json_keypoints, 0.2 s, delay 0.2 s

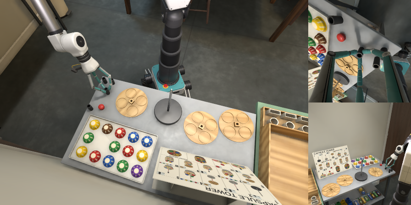R 243 -469 41, 37 18 -91, -79 58 -21, 18, tips 0 -14 198, 14 8 199, -13 9 199. Base. Camera 764 -328 879, -40 10 -91, 27 96 -1
{"arm": {"points": [198.3, -490.2, 150.5, 257.7, -480.2, 45.0, 227.7, -458.2, 37.1], "thumb": [0.0, -13.9, 198.4], "index": [13.9, 8.4, 199.2], "middle": [-13.4, 8.9, 199.1]}, "base": [0.0, 0.0, 0.000]}

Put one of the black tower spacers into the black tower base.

{"arm": {"points": [197.7, -489.9, 169.8, 251.3, -475.6, 62.7, 233.0, -462.2, 57.9], "thumb": [0.0, -4.2, 195.1], "index": [0.7, 0.4, 194.2], "middle": [-0.6, 0.5, 194.1]}}
